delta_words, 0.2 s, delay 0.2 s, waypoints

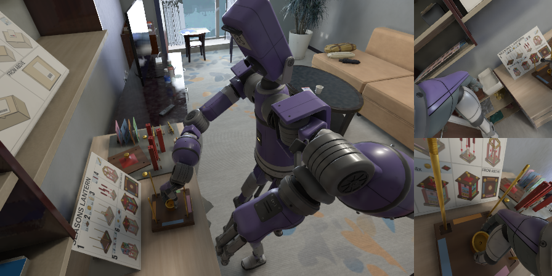R -194 840 575, 8 97 -23, -76 21 61, 41, tips 14 18 124, 23 74 126, 6 74 125, -10 43 56. L 68 430 210, 0 100 0, 97 0 23, 96, tips 15 12 123, 21 -106 124, 4 -106 125, -13 -107 122. Base. Camera 893, -3 63 77, 100 4 0

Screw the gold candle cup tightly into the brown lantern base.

R left 1 up 1 near 1 ccw 5 open 4t500497500i500503500m500503500r500499500 L right 0 tipaway 0 B500500500
